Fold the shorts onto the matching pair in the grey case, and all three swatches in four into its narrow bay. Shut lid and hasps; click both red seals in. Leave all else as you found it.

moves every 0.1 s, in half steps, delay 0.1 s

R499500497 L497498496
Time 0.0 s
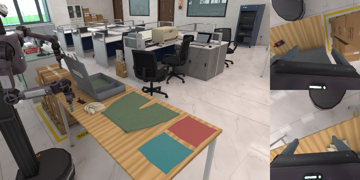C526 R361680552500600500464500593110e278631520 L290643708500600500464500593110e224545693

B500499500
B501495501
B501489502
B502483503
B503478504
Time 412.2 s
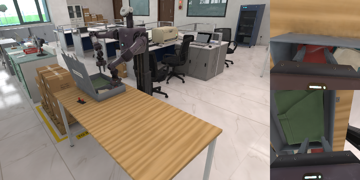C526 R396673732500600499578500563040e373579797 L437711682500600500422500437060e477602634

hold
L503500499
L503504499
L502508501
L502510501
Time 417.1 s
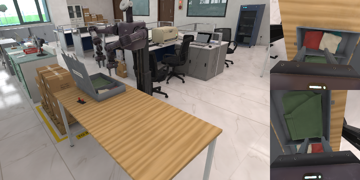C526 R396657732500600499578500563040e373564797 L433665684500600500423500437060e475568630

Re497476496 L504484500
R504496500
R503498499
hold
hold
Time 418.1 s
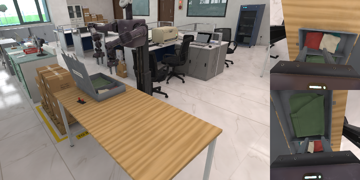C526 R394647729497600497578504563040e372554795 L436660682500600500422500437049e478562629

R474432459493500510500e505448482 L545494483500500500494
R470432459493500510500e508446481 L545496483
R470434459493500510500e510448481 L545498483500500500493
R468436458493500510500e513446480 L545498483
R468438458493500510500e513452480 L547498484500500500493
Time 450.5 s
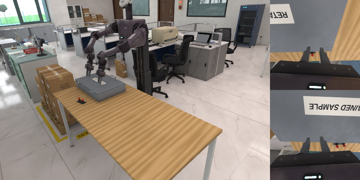C526 R355678716474594478570503428032e377580801 L396678662474594479557497418030e472583638

R487500473495514497500e495508470 L480500483503486504503
L495498493501494503500
hold
hold
L504498500500500500503
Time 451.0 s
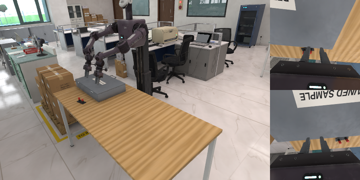C526 R352678711474594478563499423032e376581795 L391678659473594479563501423030e471584639

hold
hold
hold
R503496499
hold
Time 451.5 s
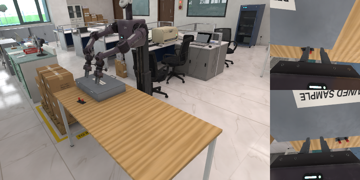C526 R352678711474594478563499423032e376581795 L391678659473594479563501423033e471584639

Re498508495 L503496499e497504501
Re499512497 Le496508500
Re498514499 Le496510498
R502496501e496514498 Le498512499
Re496516498 Le498514499
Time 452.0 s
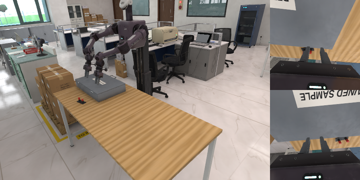C526 R352678711474594478563499423032e376583796 L391678659473594479563500423033e471585639

Re496518498 Le497514496
Re496520498 Le497518496
Re496522498 Le497520496
R503496499e496524498 Le496520498
Re498526499 Le496520498
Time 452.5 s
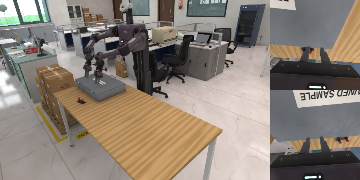C526 R352678711474594478563500423032e375587797 L391678659473594479563501423033e471590637

Re496526498 Le497522496
Re496528498 Le497524496
Re497530496 Le496524498
Re497528496 Le496522498
Re496528495 Le496522498
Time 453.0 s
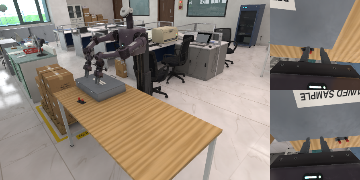C526 R352678711474594478564499423032e375594799 L391678659473594479563501423033e471596635

Re496530495 Le496526498
Re496530495 Le496526500
Re497530494 Le496524500
Re497530494 Le496524500
Re497530494 Le496524500
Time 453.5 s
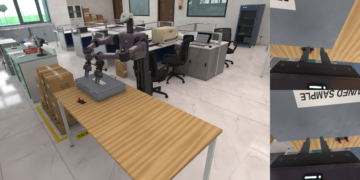C526 R352678711474594478563499423032e374602800 L391678659473594479563501423033e471602634

Re498532492 Le495524502
Re498530492 Le495520502
Re496528491 Le495510502
Re496528491 Le495504502
Re498526492 Le496500503
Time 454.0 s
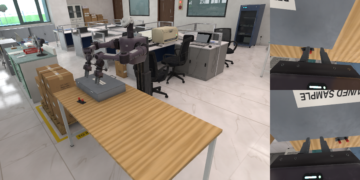C526 R352678711474594478563499423032e374610799 L391678659473594479563501423033e471607634

Re498524492 Le496500503
Re498522492 Le495500504
Re498516492 Le498502504
R503500499e498508492 Le498502504
Re498504492 L503500499e498502504
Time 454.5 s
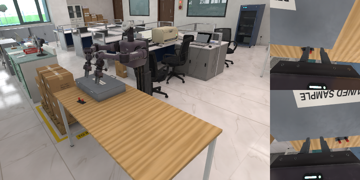C526 R352678711474594478563499423032e373616799 L391678659473594479563500423033e471607634

hold
Re498500495 Le498504504
hold
hold
R503498499
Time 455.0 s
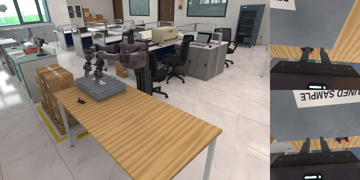C526 R352678711474594478564500423032e373616799 L391678659473594479563500423033e471608634

hold
hold
hold
L490500488500506500500e498490504
L477502474500512500500e500480504
L465502463500516500500e498472508
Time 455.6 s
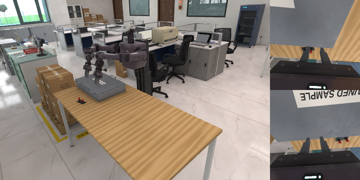C526 R352678711474594478563500423032e373616799 L389678657473594479561500421033e471606635

L457504457500520500500e492480511
L455508456500524500500e488500510
L456512459499524502500e486510509
L458514464499522502500e482512513
L458514469500522500500e476512519
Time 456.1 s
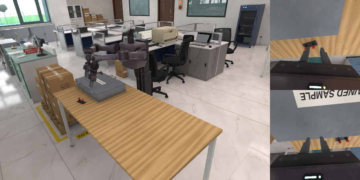C526 R352678711474594478563500423032e373616799 L377681646470594485544500410033e469603637

L459514474500522500500
L460518477499522502500
L462522482499518502500
L463526485500512500500
L463534489
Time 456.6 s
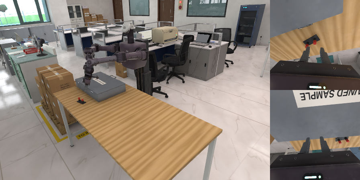C526 R352678711474594478563500423032e373616799 L365686640467594491526500403033e462607642

L464544490
L470550493
L478550495
L488542496
L495530497
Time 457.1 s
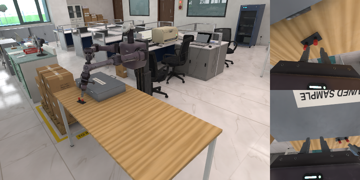C526 R352678711474594478563499423032e373616799 L355699637468594492525500403033e451617656

L500516500499500502500
hold
hold
L509498500
hold
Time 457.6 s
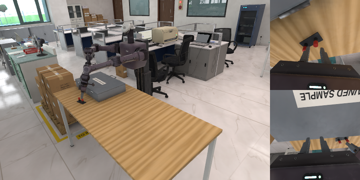C526 R352678711474594478563500423032e373616799 L354702637467594491524500403033e449622661

hold
L510498503
L512498502
hold
hold
hold
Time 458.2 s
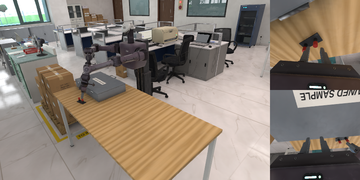C526 R352678711474594478563499423032e373616799 L355703637467594491525500403033e450621659

L508498502500500500497
L508502502
L504506500
L504508500502500501500
L506510501
L506510501
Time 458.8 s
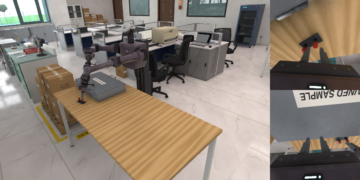C526 R352678711474594478563499423032e373616799 L354704637467594492524500403030e449622661

L506508501500500500497
L506508501
L508510502
L508508502
L509508500e501504498
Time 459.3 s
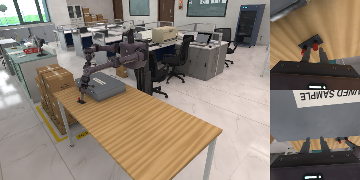C526 R352678711474594478563499423032e373616799 L354707637467594492524500403027e448626665

L510508503e501504498
L511508501e499510506
Le498512512
L508502502
hold
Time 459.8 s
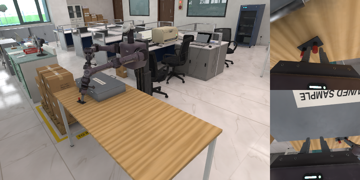C526 R352678711474594478563500423032e373616799 L354710637467594492524500403027e448627665

L510498503
hold
hold
hold
hold
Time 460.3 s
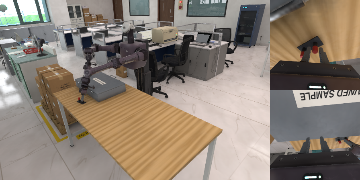C526 R352678711474594478563499423032e373616799 L354710637467594492525500403027e448627665

hold
L510496503
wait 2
L510498503499500502492
L511498501
hold
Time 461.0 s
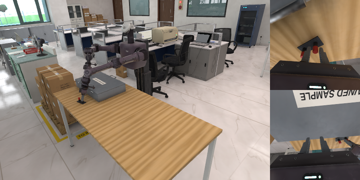C526 R352678711474594478563499423032e373616799 L354710637467594492524500403027e448626663

hold
hold
hold
L506498501500500500481
hold
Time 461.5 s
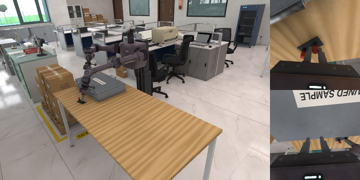C526 R352678711474594478563499423032e373616799 L354710637467594492524500403019e449626662

hold
L511498501
hold
hold
hold
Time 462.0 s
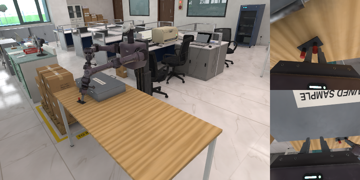C526 R352678711474594478563499423032e373616799 L354710637467594492524500403016e448626663

hold
L508494502
L508490502
L508486502
L508484502
L508484502
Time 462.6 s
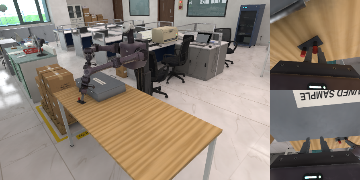C526 R352678711474594478563499423032e373616799 L354708637467594492524500403016e449625663

L508486502501498498500
L509488500
L507488504
L509486500
L511486501
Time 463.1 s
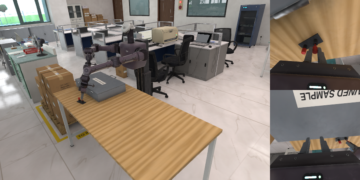C526 R352678711474594478563499423032e373616799 L354705637468594492525500403016e448624664

L511486501
L508486502
L507486504
L507486504
L510486503
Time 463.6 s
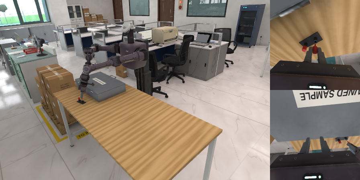C526 R352678711474594478563499423032e373616799 L354702637468594492525500403016e448622663

L511486501
L510488498
L508488502
L508490502
L508494502
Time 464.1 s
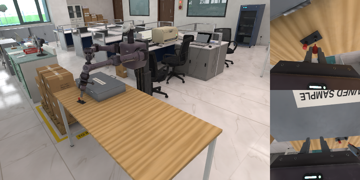C526 R352678711474594478563500423032e373616799 L354699637468594492525500403016e449620661

hold
hold
hold
R503498490500498500500 L520484497
R500498479502496501500e495490475 L531466494
R500496466502492501500e494480465 L542450488501502503500
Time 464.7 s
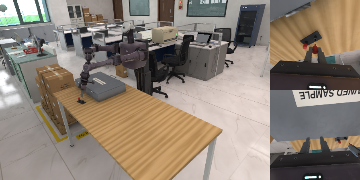C526 R352678710474594478564499423032e373616798 L355696636468594491525500403016e450618658

R498496456499490502500e495478463 L551444489
R498498452499490502500e495478454 L552446487
R499498450500490500500e496478452 L549456492
R501500446500490500500e499468443 L548468494
R502500440500490500500e502466437 L549480492
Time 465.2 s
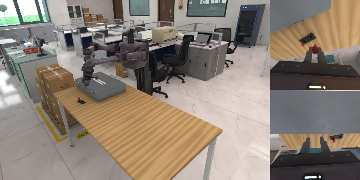C526 R351678697476594476571500430032e372610788 L368683633466594492524500403016e464608641

R506500433499490502500e503480431 L549484490
R510502426499490502500 L547484489
R511506424500490500500 L546486490
R511508424500490500500 L548488491
R510510426500492500500 L546490495
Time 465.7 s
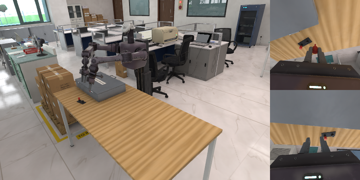C526 R352680677478594474577501437032e372605770 L380679630467594492524501403016e476604631

R507512427499492502500 L547492498
R504512432499490502500 L546492502e533494484
R498514440498490499500 L546494506e534490487
R490520447498494499500 L547496514e534496487
R482528452499496502500 L549496519
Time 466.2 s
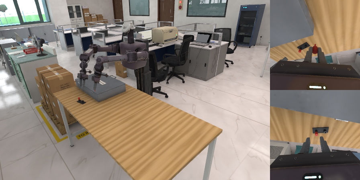C526 R352684658481594472582500443032e377608752 L393678630467594492524501403016e488603625

R476536456499498502500 L552496521
R471548460 L554496522
R473554465 L553496524
R478556473 L550498524500500500500
R486548484 L541498524
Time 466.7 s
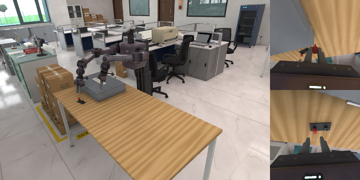C526 R345697646481594472583500445032e386616735 L407677636466594492524501403016e500603621

R494536494 L526498523
R497518501 L512500516
hold
hold
R503498506 L501498503
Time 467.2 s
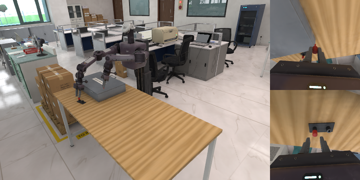C526 R343703644481594472583500444032e392622728 L412677639466594492524501403016e504604620

hold
hold
L498498504
L495498504
L494498503
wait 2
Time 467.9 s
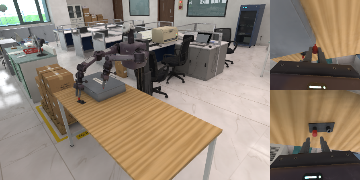C526 R343703644481594472583501444032e392622728 L411677639466594492524501403016e503604620

hold
R505500507500500500497
R504506509
R504510509
R504510509
R504508509
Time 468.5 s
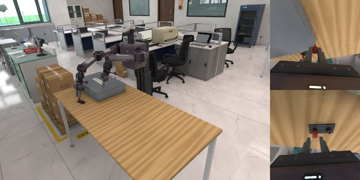C526 R343705644481594472583501444029e392623728 L411677639466594492524501403016e503604620

R504508509
R505508507
R503510506
R503510506498500499497
R503510506
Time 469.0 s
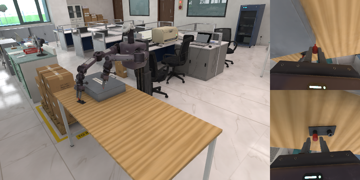C526 R343708644481594472583500444029e392624728 L411677639466594492524501403016e503604620

R502508505500500500500
R504504505
hold
hold
R503498506
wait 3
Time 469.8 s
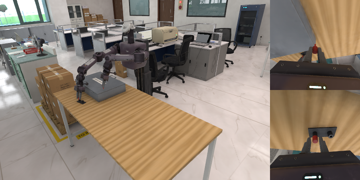C526 R343710644481594472583500444026e393626728 L411677639466594492524501403016e503604620

R503498506500500500493
hold
hold
hold
R503498506500500500478
hold
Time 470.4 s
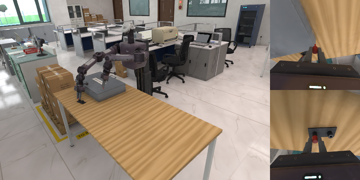C526 R343710644481594472583500444019e393626727 L411677639466594492524501403016e503604620

hold
R504498509
hold
hold
hold
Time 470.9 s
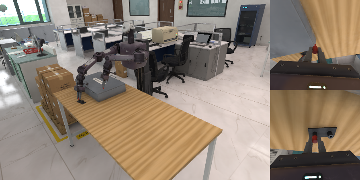C526 R343710644481594472583500444016e393626728 L411677639466594492524501403016e503604620

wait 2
R503496506
R503490506
R504486505
R504486505
R503486506
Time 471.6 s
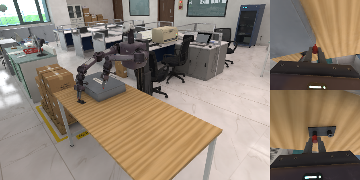C526 R344708644481594472583500444016e393625728 L411677639466594492524501403016e503604620

R502486508
R502486508
R502488505
R502488505
R503486506
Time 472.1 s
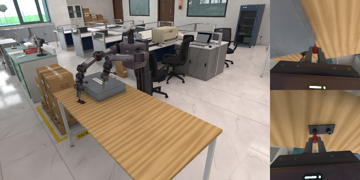C526 R343705644481594472583500445016e392623728 L411677639466594492524501403016e503604620

R503486506
R503486506
R503486506
R503488506
R503488506e504492497
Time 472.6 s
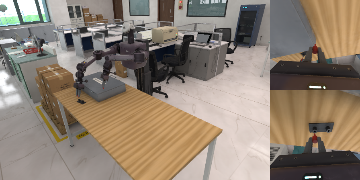C526 R343702644481594472583500444016e391621729 L411677639466594492524501403016e503604620

R503488506e501490498 Le496492500
R502486505
R502486505
R503492506
hold
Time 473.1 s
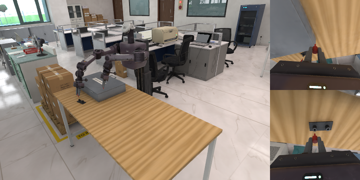C526 R343699644481594472583500445016e390619730 L411677639466594492524501403016e503602621

hold
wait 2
R502498508
R503498511
R503496511
hold
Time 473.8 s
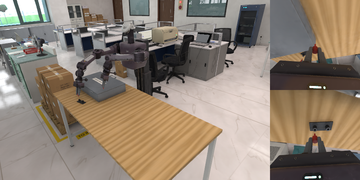C526 R344699645481594472583500444016e389618731 L411677639466594492524501403016e503603621

hold
hold
R503480515500502500500
R506458528
R506442540497504501500
R508438549498504499500
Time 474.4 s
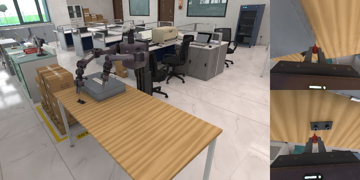C526 R344694647481594472583500444016e386615735 L411677639466594492524501403016e503603621

R508446558500504500500
R507460563500506500500
R505470571500506500500
R503476576501506498500
R502482582501506498500e480490571
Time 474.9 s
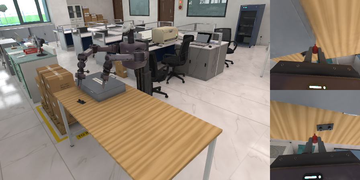C526 R346681663478594472580500440016e376608755 L411677639466594492524501403016e503603621

R504486586500506500500e484490577
R506488587500508500500
R507492585501508498500
R509494582501506498500
R513496582500506500500
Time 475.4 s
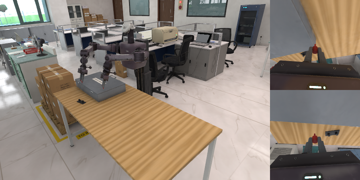C526 R346678686477594474575500434016e372606777 L410677639466594492524501403016e503603621

R516498581500506500500
R516498581500506500500
R519498580501506498500e513500566
R522498577501506498500
R521498563500506500500
